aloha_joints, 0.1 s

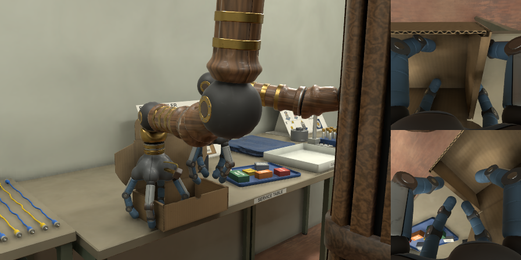R joints -20 -1 -2 99 -3 -98 23, 499 -84 100, 2 -5 -100, 100 -2 2, 53, tips 0 -43 179, 60 0 179, 0 30 179, -12 0 179. L joints -86 -1 71 87 1 -87 -31, 515 123 20, 0 -1 -100, -69 73 -1, 102, tips 0 61 178, 62 0 179, 0 -60 179, -61 0 179. Torso joints 638. Base. Camera -329 709 442, 74 -65 -17, -66 -75 0
[-1.507, -0.011, 1.236, 1.517, 0.023, -1.513, -0.542, 0.52, 0.000, 0.061, 0.178, 0.062, 0.000, 0.179, 0.000, -0.060, 0.179, -0.061, 0.000, 0.179, -0.351, -0.021, -0.040, 1.727, -0.055, -1.707, 0.406, 0.27, 0.000, -0.043, 0.179, 0.060, 0.000, 0.179, 0.000, 0.030, 0.179, -0.012, 0.000, 0.179, 0.638, 0.000, 0.000, 0.000]

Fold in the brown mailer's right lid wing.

[-1.514, 0.006, 1.231, 1.476, -0.043, -1.488, -0.514, 0.55, 0.000, 0.062, 0.178, 0.082, -0.003, 0.181, -0.001, -0.065, 0.181, -0.061, 0.000, 0.179, -0.289, -0.100, 0.019, 1.843, 0.083, -1.676, 0.306, 0.35, 0.000, -0.048, 0.179, 0.064, 0.000, 0.179, 0.000, 0.043, 0.179, -0.025, 0.000, 0.179, 0.637, 0.000, 0.000, 0.000]
